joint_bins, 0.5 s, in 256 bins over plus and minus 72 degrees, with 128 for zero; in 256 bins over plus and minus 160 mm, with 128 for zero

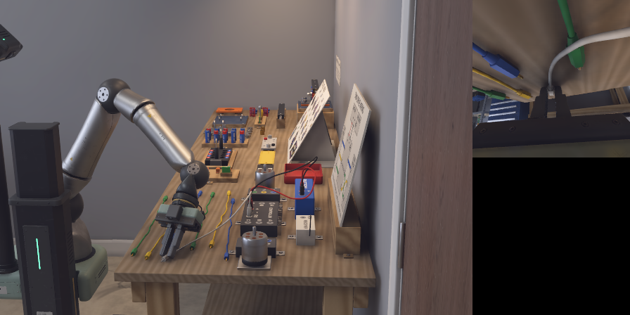R joints 85 23 -36 107 -40 53 -74, -296 -385 16, -67 23 -71, -32 -95 0, 11. Torso joints 329. Base. Camera -1801 -705 670, 96 9 -26, 9 -100 -2

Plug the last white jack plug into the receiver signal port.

137 119 133 111 151 143 108 0 128 128 128 128
